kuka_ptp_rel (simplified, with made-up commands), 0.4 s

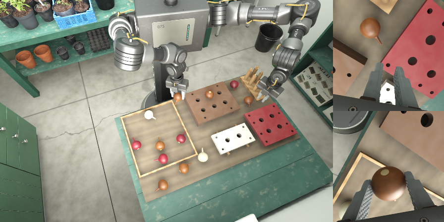R joints 114 -1 -109 126 -62 0 -113, 378 -11 138, 14 7 -99, 51 85 13, 51. L joints 124 53 -129 107 -73 16 84, 484 420 168, 0 0 -100, 83 56 0, 19. Torso joints 779. Base. Camera 963 -170 1068, -47 8 -88, 16 99 0

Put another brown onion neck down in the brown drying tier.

R: PTP_REL {A1 -6.14, A2 3.42, A3 2.99, A4 -9.56, A5 8.06, A6 4.98, A7 -4.27}
R: GRIP(44.6)
L: PTP_REL {A1 -0.01, A2 0.01, A3 0.01, A4 0.11, A5 0.02, A6 -0.07, A7 0.10}
